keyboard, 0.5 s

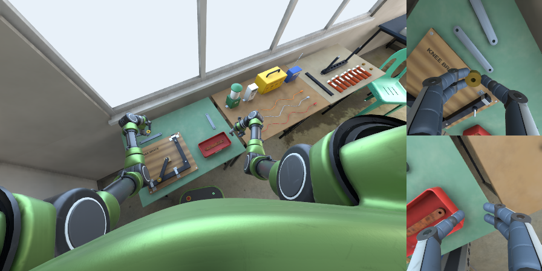R 253 928 462, 0 100 0, 100 0 2, 33, tips 0 -26 146, 12 24 146, -12 25 147. L -398 871 459, -1 100 -4, 30 5 95, 18, tips 0 18 144, 12 -16 145, -12 -18 145. Base. Camera 1827, 0 90 44, 100 0 0

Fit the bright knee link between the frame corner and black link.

R> f1 w1 L> d1 w1 x15 B 48 -39 11.5
